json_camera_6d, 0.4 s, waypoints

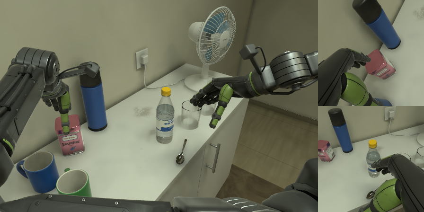R 118 14 619, -60 76 26, -27 -50 83, 96, tips 15 -12 123, 21 106 124, 4 106 125, -13 107 122, -28 104 102. L -256 33 644, -1 85 53, 31 51 -80, 96, tips 15 12 123, 21 -106 124, 4 -106 125, -13 -107 122, -28 -104 102. Camera 585, 2 -84 -55
{"right": {"position": [0.118, 0.014, 0.619], "rotation": [-0.753, -0.428, -0.501, -0.268, -0.495, 0.826], "gripper": 0.096, "thumb": [0.015, -0.012, 0.123], "index": [0.021, 0.106, 0.124], "middle": [0.004, 0.106, 0.125], "ring": [-0.013, 0.107, 0.122], "little": [-0.028, 0.104, 0.102]}, "left": {"position": [-0.256, 0.033, 0.644], "rotation": [0.950, -0.154, 0.271, 0.311, 0.506, -0.804], "gripper": 0.096, "thumb": [0.015, 0.012, 0.123], "index": [0.021, -0.106, 0.124], "middle": [0.004, -0.106, 0.125], "ring": [-0.013, -0.107, 0.122], "little": [-0.028, -0.104, 0.102]}}

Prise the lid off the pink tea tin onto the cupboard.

{"right": {"position": [0.040, 0.087, 0.700], "rotation": [-0.381, -0.689, -0.616, -0.352, -0.508, 0.786], "gripper": 0.096, "thumb": [0.015, -0.012, 0.123], "index": [0.021, 0.106, 0.124], "middle": [0.004, 0.106, 0.125], "ring": [-0.013, 0.107, 0.122], "little": [-0.028, 0.104, 0.102]}, "left": {"position": [-0.296, 0.016, 0.749], "rotation": [0.919, -0.194, 0.343, 0.393, 0.500, -0.772], "gripper": 0.096, "thumb": [0.015, 0.012, 0.123], "index": [0.021, -0.106, 0.124], "middle": [0.004, -0.106, 0.125], "ring": [-0.013, -0.107, 0.122], "little": [-0.028, -0.104, 0.102]}}
